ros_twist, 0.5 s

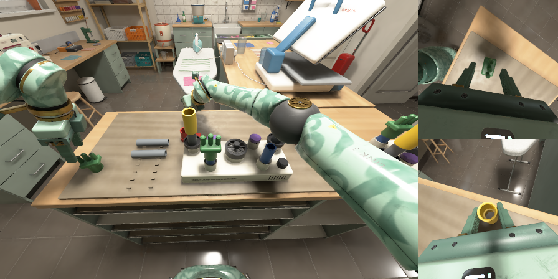R 737 68 62, 61 35 -71, 50 -87 0, 39. L 431 375 120, -8 25 -96, 95 32 0, 55. Base. Camera 164 -2 430, 69 -2 -72, -3 -100 0

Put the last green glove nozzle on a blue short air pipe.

right_twist: {linear: {x: -0.001, y: -0.002, z: 0.021}, angular: {x: 0.00, y: 0.00, z: 0.00}}
right_gripper: {position: 0.031}
left_twist: {linear: {x: 0.000, y: 0.000, z: 0.000}, angular: {x: 0.00, y: 0.00, z: 0.00}}
left_gripper: {position: 0.055}
cmd_vel: {linear: {x: 0.000, y: 0.000}, angular: {z: 0.000}}
